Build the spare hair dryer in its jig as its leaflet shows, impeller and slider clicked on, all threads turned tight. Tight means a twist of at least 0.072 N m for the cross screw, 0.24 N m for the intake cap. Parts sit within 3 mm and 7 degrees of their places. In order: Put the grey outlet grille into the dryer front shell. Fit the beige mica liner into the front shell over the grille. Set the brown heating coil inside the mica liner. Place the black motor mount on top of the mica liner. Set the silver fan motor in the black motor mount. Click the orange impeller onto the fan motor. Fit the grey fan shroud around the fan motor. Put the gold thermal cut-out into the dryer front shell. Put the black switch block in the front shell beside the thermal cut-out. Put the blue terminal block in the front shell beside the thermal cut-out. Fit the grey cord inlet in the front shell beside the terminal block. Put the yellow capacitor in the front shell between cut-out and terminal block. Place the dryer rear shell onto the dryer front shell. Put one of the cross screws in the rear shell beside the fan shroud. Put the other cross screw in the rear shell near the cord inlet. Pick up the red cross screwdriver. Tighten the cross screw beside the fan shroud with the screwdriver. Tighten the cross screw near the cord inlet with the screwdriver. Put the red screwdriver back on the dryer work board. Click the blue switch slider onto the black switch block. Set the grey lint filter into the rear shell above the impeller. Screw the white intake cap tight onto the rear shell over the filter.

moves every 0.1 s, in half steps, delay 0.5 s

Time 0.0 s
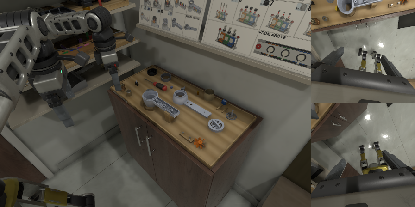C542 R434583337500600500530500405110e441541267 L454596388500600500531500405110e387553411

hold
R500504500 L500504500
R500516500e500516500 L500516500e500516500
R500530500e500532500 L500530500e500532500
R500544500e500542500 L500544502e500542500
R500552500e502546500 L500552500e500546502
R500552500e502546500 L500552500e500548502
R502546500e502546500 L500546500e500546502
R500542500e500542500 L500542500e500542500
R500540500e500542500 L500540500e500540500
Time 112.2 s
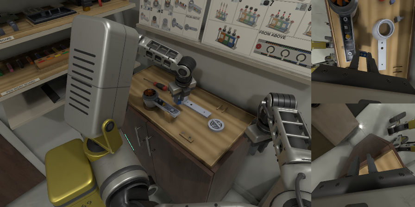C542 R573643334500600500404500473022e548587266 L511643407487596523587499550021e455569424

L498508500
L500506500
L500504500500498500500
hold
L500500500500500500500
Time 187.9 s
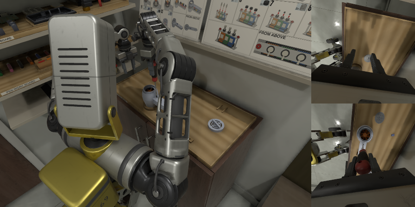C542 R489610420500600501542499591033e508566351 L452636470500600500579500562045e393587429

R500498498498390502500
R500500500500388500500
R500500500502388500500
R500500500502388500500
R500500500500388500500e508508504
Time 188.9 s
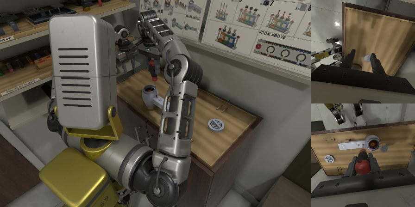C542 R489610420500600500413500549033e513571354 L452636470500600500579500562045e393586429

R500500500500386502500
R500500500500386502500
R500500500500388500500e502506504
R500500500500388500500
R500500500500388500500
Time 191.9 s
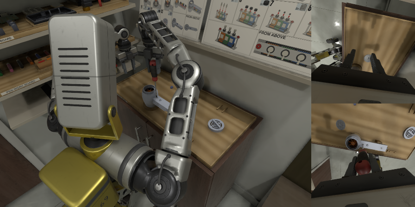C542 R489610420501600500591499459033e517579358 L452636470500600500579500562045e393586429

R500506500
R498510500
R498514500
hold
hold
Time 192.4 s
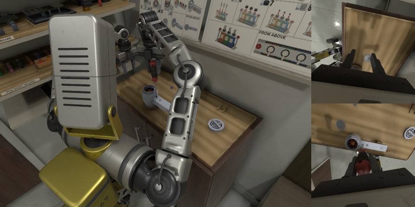C542 R489610420500600500591500459033e518579358 L452636470500600500579500562045e393586429

R500506500
R498498500
R498496500
hold
R500500498
hold
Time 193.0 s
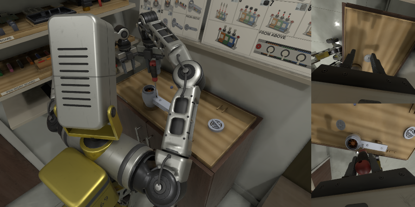C542 R489610420500600500591500458033e518579358 L452636470500600500579500562045e393586429

R500502500
R498502500
R496502500
R496502498
hold
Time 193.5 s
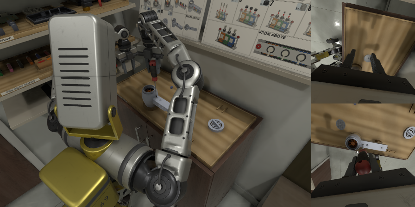C542 R489610420500600500591500459033e517579358 L452636470500600500579500562045e393586429

R498502496
R500502496
R500504498
hold
R498506500
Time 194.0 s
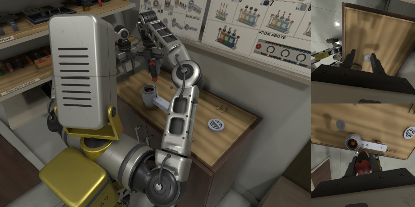C542 R489610420501600500591499459033e517579358 L452636470500600500579500562045e393586429

R498510500
R498514500
hold
hold
R500504500
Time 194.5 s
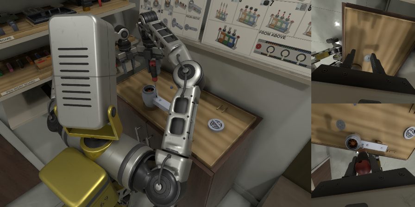C542 R489610420500600500591500459033e517579358 L452636470500600500579500562045e393586429

R500496500
R500494500
R502494500
R502500500
R504504502
hold
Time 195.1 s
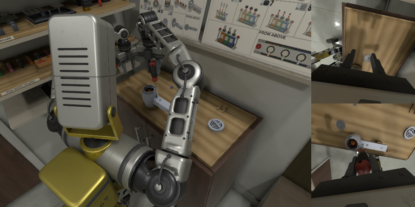C542 R489610420500600500591500459033e517579358 L452636470500600500579500562045e393587429

R500502500
hold
R498500498
R498500498
R500500496
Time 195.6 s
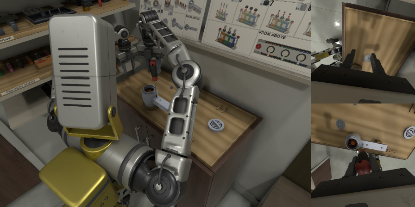C542 R489610421499600499591500459033e517579358 L452636470500600500579500562045e393586429

hold
R502502498
hold
R500504500
R500508500
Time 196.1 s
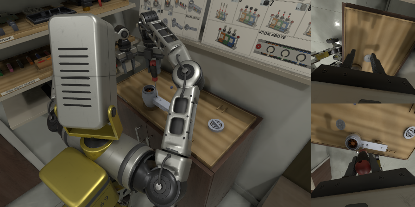C542 R489610420500600499591500458033e518579358 L452636470500600500579500562045e393586429

R500512500
hold
hold
R498512500496548500500
R498512500496594500500
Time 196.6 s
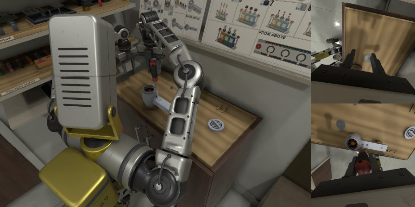C542 R489610420499600500591500459033e518579358 L452636470500600500579500562045e393586429

R498512500496614500500
R498512502498616500500e498490490
R498512502498618500500e496486488
R498512502498616500500
R498512502498616500500
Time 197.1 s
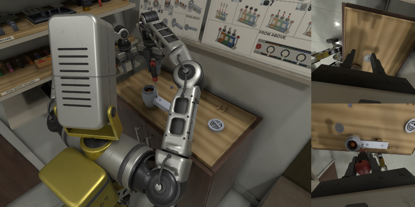C542 R489610420499600500572500431033e518578358 L452636470500600500579500562045e393586429

R498512502498618500500
R498512502500618500500
R500512502500616498500
R500512502498616498500
R500512504498618498500e486486490
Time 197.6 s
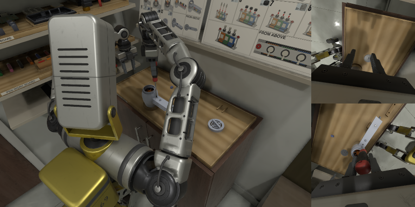C542 R489610420499600500475500403033e516575356 L452636470500600500579500562045e393587429

R500512502498618498500e484484490
R500512502500616498500e486484490
R500512502498616498500
R502512502498616498500
R502512502498618496500
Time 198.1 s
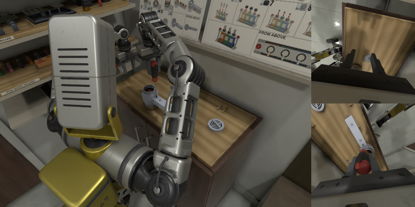C542 R489610420499600501403499476033e514571354 L452636470500600500579500562045e393586429

R500512500498618496500
R500512500498616496500
R502512500498616498500
R502512500496618498500e496504502
R502512500496610498500e500506506
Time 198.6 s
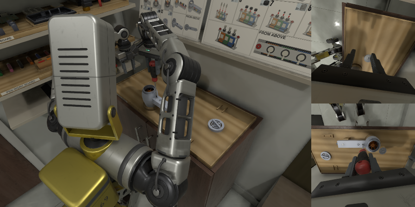C542 R489610420499600501433499574033e510568352 L452636470500600500579500562045e393587429

R502512500496570498500
hold
hold
hold
R500504498498488498500
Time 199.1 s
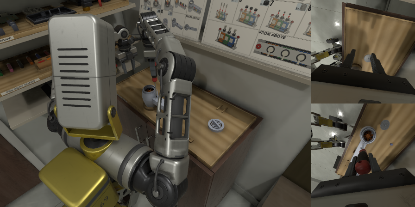C542 R489610420500600500531500595033e508567351 L452636470500600500579500562045e393586429

R500496498498470498500
R500496500498436498500
R500496500498406500500
R500500500500392500500
R500500500500388500500
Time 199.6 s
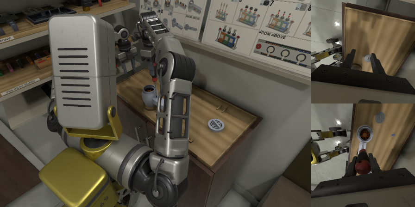C542 R489610420500600500538500592033e507567351 L452636470500600500579500562045e393586429

R500500500500386500500
R500500500500388502500
R500500500500388502500
R500500500502388500500e510506502
R500500500502388500500
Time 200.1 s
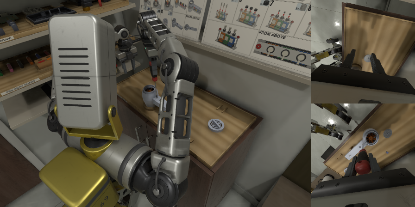C542 R489610420501600500458500591033e510569353 L452636470500600500579500562045e393586429

R500498500502386500500
R500500500500386500500
R500500500500388500500
R500500500500388500500
R500500500500386502500
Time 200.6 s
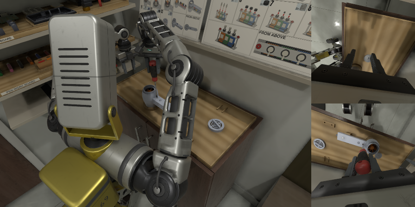C542 R489610420500600501400500510033e514572354 L452636470500600500579500562045e393587429

R500500500500386502500
R500500500500388500500
R498500500500388500500e500506504
R498500500500386500500
R500500500500386500500
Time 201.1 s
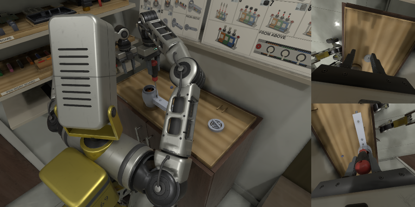C542 R489610420499600500442500419033e516576357 L452636470500600500579500562045e393587429

R500500500500388500500
R500500500500388500500
R500502500500394500500e496498498
R500508500500432500500
R498510500
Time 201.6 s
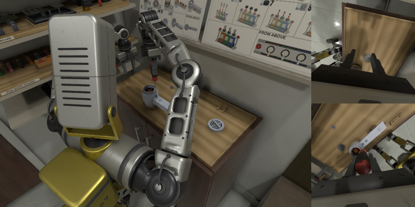C542 R489610420499600500541500409033e517579358 L452636470500600500579500562045e393586429

R498512500
R500510500498500502500
hold
hold
R498510500498548500500
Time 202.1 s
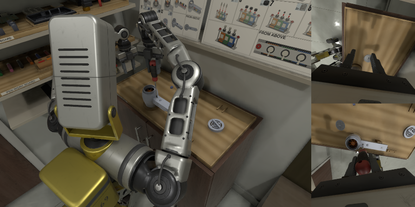C542 R489610420501600500591499458033e517579358 L452636470500600500579500562045e393587429

R498510500498596500500
R500508500498616500500e500490492
R500508500498618502500e502488490
R500508500498618502500e500488492
R498508500498618500500
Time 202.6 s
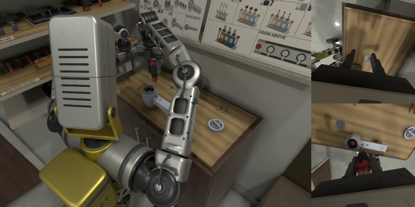C542 R489610420500600500585500447033e517579358 L452636470500600500579500562045e393587429

R498508500498618500500
R498508500500618500500
R498508500500618500500
R498508502498618500500
R500508502498618500500e490486492
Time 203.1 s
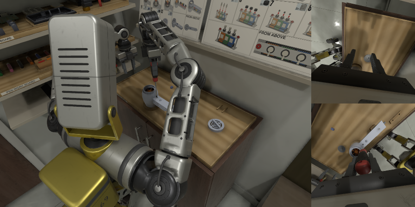C542 R489610420499600500495500400033e516575356 L452636470500600500579500562045e393587429

R500508502500618500500e488484490
R498508500500618500500e488484492
R498508502500618498500
R500508502498618498500
R500508502498618500500
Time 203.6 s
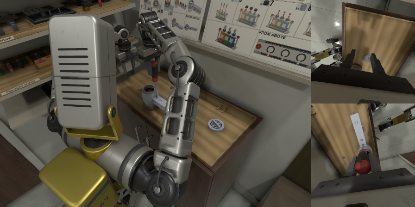C542 R489611420499600500410499456033e514572354 L452636470500600500579500562045e393586429

R500508500500618500500
R500508500500618498500
R500508500498618498500
R500508502498618500500
R500508500498618500500
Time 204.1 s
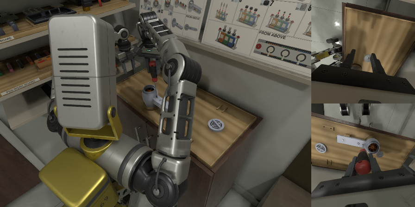C542 R489611420500600500418499558033e511569352 L452636470500600500579500562045e393587429

R500508500498608498500
R500502500
R500496500498500500500
R502496498500444500500
R500496498500406500500
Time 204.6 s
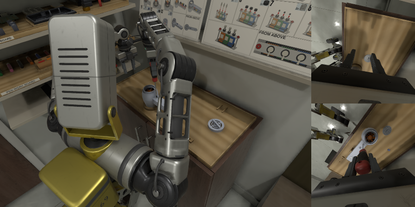C542 R489611420500600501511499599033e507566351 L452636470500600500579500562045e393587429

R500498500500390500500e514506504
R500500502500388500500
R500500500500388500500
R500500500500388500500
R500500500500388500500
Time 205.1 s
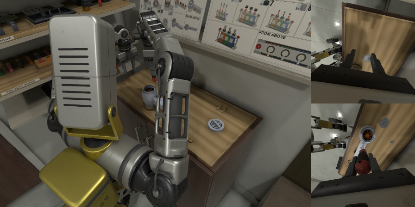C542 R489610420501600500499500600033e507567351 L452636470500600500579500562045e393587429

R500500500500386502500
R500500500500386502500
R500500500500388500500e508510504
R500500500502388500500
R500498500500386500500
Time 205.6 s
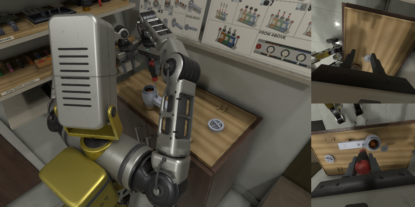C542 R489610420501600500413500550033e511570353 L452636470500600500579500562045e393586429

R502500500500386500500
R500502500500388502500
R500500498500388502500
R500500500500388500500e502508506
R500500500500386500500
